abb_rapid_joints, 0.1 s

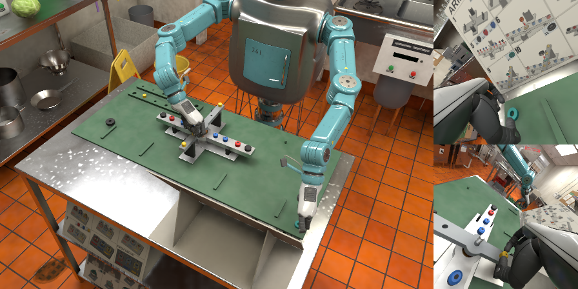R joints 88 18 -76 56 101 -66 -43, 609 -56 95, 0 0 -100, 26 97 0, 5, tips 18 32 107, 18 59 109, 7 45 62. L joints 86 27 -83 32 62 -50 36, 719 388 27, 0 0 -100, -92 -38 0, 22, tips 17 -21 106, 17 -72 107, 6 -44 75. Torso joints 308. Base. Camera 1410 473 978, -63 -34 -70, -49 87 1
T_ROB_R: MoveAbsJ [88.1,17.6,-76.3,55.8,101.0,-65.6,-42.9], vmax, fine, tool0;
T_ROB_R: g_MoveTo 5.0;
T_ROB_R: Set_thumb [17.7,32.3,106.7];
T_ROB_R: Set_index [18.1,59.2,108.7];
T_ROB_R: Set_middle [6.6,45.5,62.4];
T_ROB_L: MoveAbsJ [85.6,27.4,-82.9,31.9,62.5,-50.3,35.6], vmax, fine, tool0;
T_ROB_L: g_MoveTo 22.3;
T_ROB_L: Set_thumb [16.9,-20.7,106.0];
T_ROB_L: Set_index [16.7,-72.5,107.1];
T_ROB_L: Set_middle [6.2,-43.5,74.6];
Set_torso [308.2];
Set_base [0.0,0.0,0.0];

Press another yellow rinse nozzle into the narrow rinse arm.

T_ROB_R: MoveAbsJ [89.2,18.7,-75.7,57.5,101.1,-66.9,-41.8], vmax, fine, tool0;
T_ROB_R: g_MoveTo 8.6;
T_ROB_R: Set_thumb [17.8,30.2,106.7];
T_ROB_R: Set_index [18.1,61.2,108.8];
T_ROB_R: Set_middle [6.6,45.5,62.3];
T_ROB_L: MoveAbsJ [85.6,27.5,-83.0,32.2,62.4,-50.4,35.8], vmax, fine, tool0;
T_ROB_L: Set_thumb [17.0,-20.6,106.0];
T_ROB_L: Set_index [16.4,-71.8,107.1];
T_ROB_L: Set_middle [6.2,-43.5,74.7];
Set_base [0.0,0.1,0.0];
